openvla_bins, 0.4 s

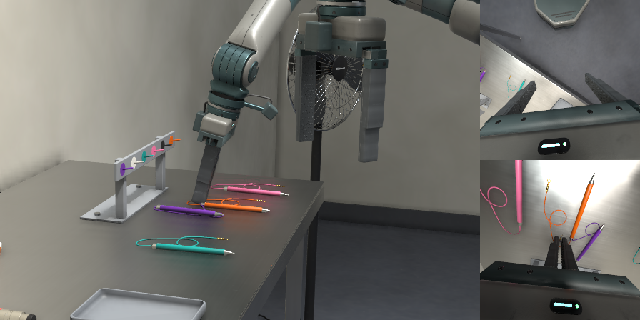R -76 69 1530, -26 93 25, -17 22 -96, 8. L 126 -24 1064, -2 97 23, 51 21 -84, 128. Camera 434, 2 -97 -23

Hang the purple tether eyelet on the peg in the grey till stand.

128 128 128 128 128 128 0 128 128 128 128 128 128 255
